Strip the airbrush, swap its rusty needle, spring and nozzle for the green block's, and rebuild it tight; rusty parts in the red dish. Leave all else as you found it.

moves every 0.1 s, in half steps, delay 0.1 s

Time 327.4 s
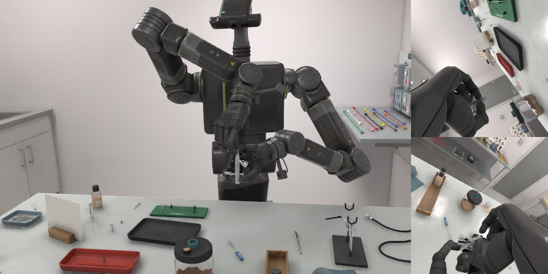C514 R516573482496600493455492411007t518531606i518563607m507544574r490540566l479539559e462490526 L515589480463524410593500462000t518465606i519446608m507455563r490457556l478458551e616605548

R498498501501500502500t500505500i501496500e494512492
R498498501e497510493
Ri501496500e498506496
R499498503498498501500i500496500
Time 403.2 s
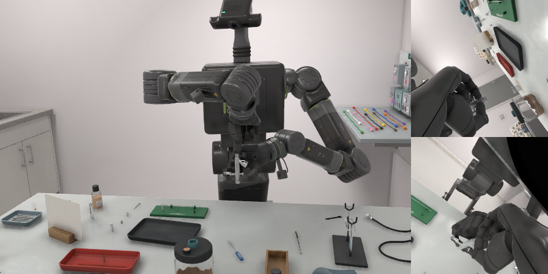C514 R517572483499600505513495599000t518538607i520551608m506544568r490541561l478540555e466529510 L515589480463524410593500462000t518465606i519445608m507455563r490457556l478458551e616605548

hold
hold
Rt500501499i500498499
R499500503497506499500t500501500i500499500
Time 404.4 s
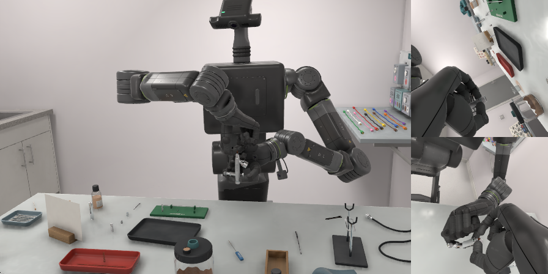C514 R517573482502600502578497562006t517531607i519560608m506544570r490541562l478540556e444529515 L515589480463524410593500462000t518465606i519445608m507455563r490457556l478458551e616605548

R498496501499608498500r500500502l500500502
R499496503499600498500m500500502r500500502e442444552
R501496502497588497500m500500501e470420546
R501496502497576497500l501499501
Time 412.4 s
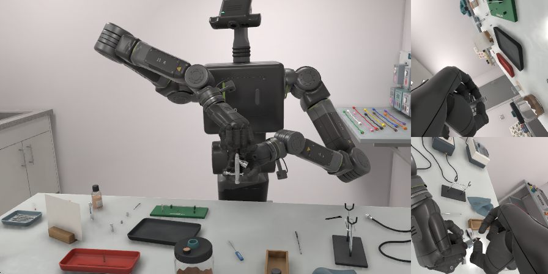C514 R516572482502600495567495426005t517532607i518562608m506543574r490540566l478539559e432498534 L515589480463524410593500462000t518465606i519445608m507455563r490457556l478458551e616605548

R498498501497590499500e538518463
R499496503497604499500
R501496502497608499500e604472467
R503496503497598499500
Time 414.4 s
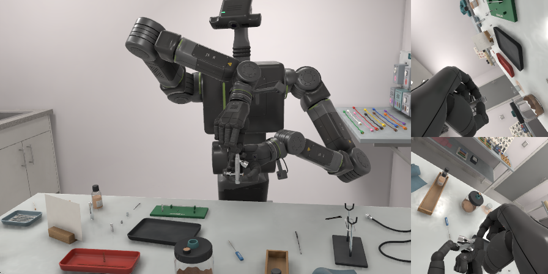C514 R516572482495600494459493409000t517538607i519552608m507543574r490540566l478539559e456497523 L515589480463524410593500462000t518465606i519445608m507455563r490457556l478458551e616605548

R498498501500450500500t500500498i500496498m500500497r500501498l501500498
R498498501501436502500t501502498i501495498r500500497
R498500501503430501500m500500497r500500497l501500497e428518521
R501498502502426499500m500500497r500500497
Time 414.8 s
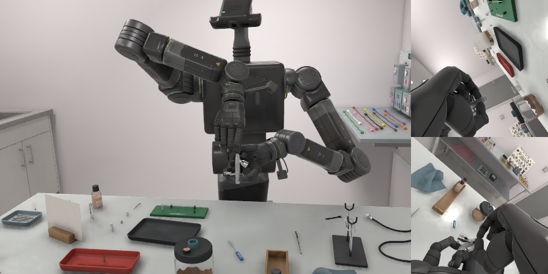C514 R516572482497600493491493401000t518538606i519551608m507543572r490540564l479539558e447498525 L515589480463524410593500462000t518465606i519445608m507455563r490457556l478458551e616605548

R501498502502426499500t500503498i500497498m500500497l500500498
R501498502500426500500r500501498l500501498e439526521
R501498502500428500500
R501498502502428499500
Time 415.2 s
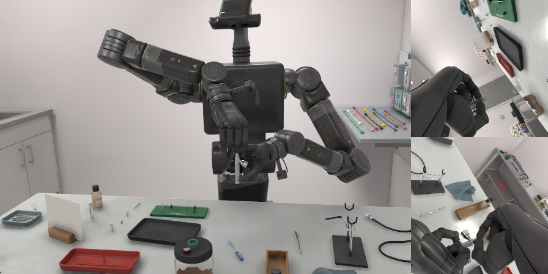C514 R516572482500600494543495410000t518538606i519551608m507543568r490540561l479540555e433503530 L515589480463524410593500462000t518465606i519445608m507455563r490457556l478458551e616605548

R503500501502428499500
R502498499500428500500e474556492
R503498501500428500500e481574482
R501498502501428502500
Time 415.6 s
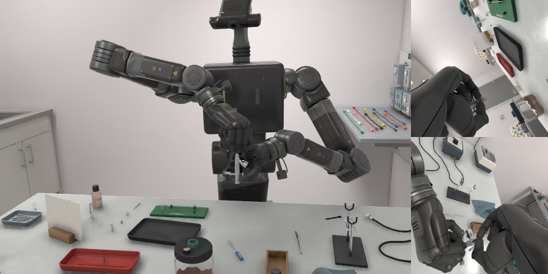C514 R517572481503600496582495442000t518538606i519551608m507543568r490541561l479540555e426511530 L515589480463524410593500462000t518465606i519445608m507455563r490457556l478458551e616605548

R502500504501426502500
R503498503500426500500
R504498505502426499500
R502498504503426501500
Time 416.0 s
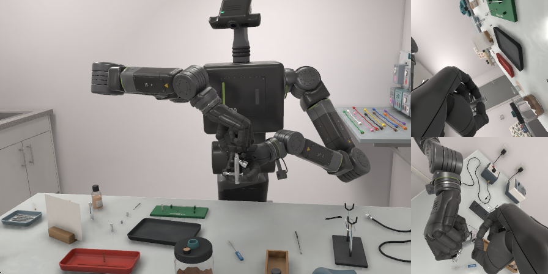C514 R517572482504600498599496490000t518538606i519551608m507543568r490541561l479540555e427525525 L515589480463524410593500462000t518465606i519445608m507455563r490457556l478458551e616605548

R502498504501426502500e553518466
R502498504500426500500
R502498504500426500500
R502500504501426502500
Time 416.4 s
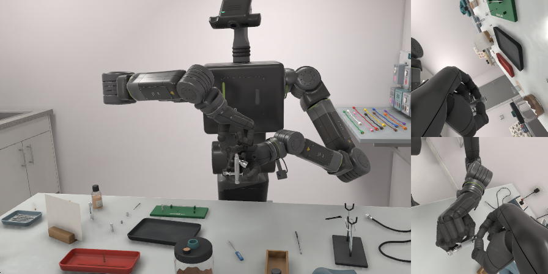C514 R517572482504600502591496541000t518538606i519551608m507543568r490541561l479540555e437530518 L515589480463524410593500462000t518465606i519445608m507455563r490457556l478458551e616605548

R502498504501428502500e578498470
R502498504501428502500e579486476
R500498504501426502500
R500498504501430502500
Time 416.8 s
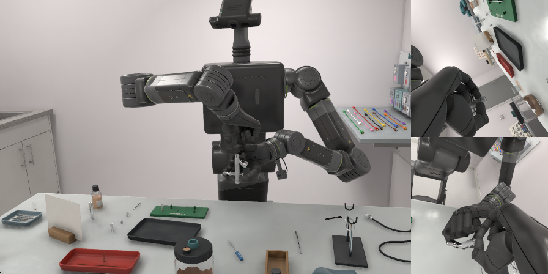C514 R517572482502600504552495585000t518538606i519551608m507543568r490541561l479540555e456530511 L515589480463524410593500462000t518465606i519445608m507455563r490457556l478458551e616605548

R500498504501438502500
R497498503501452502500e551486492
R497498503501472502500
hold
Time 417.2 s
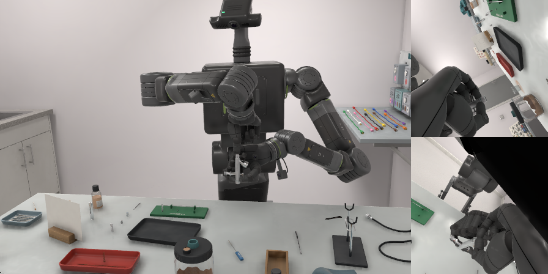C514 R517572483499600505517495598000t518538606i519551608m507543568r490541561l479540555e465530510 L515589480463524410593500462000t518465606i519445608m507455563r490457556l478458551e616605548

R499500503500498500500
hold
hold
R499498503500502500500t500502500i500498499
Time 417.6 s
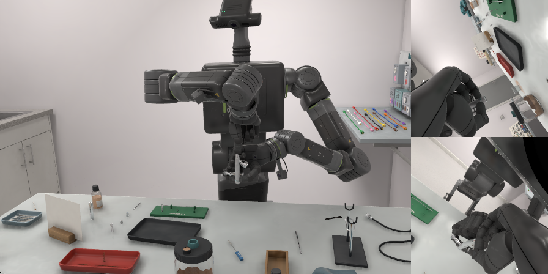C514 R517572483499600506513495599000t518538606i519551608m507543568r490541561l479540555e467529510 L515589480463524410593500462000t518465606i519445608m507455563r490457556l478458551e616605549

R500498504499506498500t500501500i500499500
R499498503499518498500t500499500i500501500 Lt501480488
R499500503498534501500t500498500i500502500e468498506
R498500501498558501500t500497500i500503500
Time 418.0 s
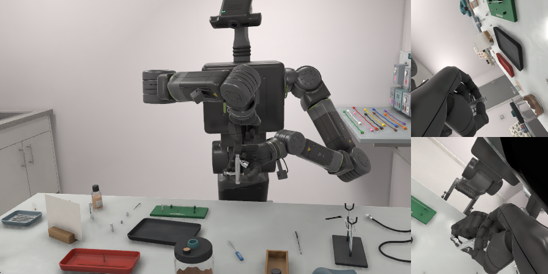C514 R517572483500600505518495598000t518538607i519551608m507543568r490541561l479540555e465529510 L515589480463524410593500462000t518465606i519445608m507455563r490457556l478458551e616605549

R498498501497578499500t500496500i499503500e421496515
R498496501497596497500t500494500i499509500m500500502r500500502l500500502
R496496502497606497500t500496500i499508500l500499503e388488539
R496496500498610496500t500499500m500500502r500500503l500499504
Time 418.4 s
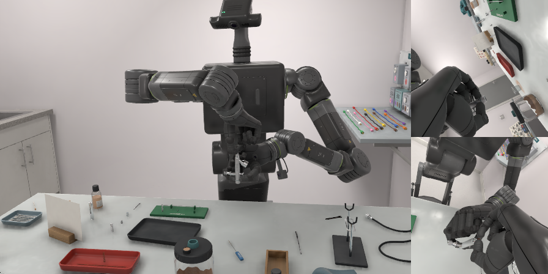C514 R518572482501600503565497576001t517533606i519556608m507543568r490541561l479540555e450528513 L515589480463524410593500462000t518465606i519445608m507455563r490457556l478458551e616605548

R498496501498612496500m500500502e402470555
R501498502497608499500m500500504r500500502
R501496502497602499500r500500502
R501496502497588497500e469432544
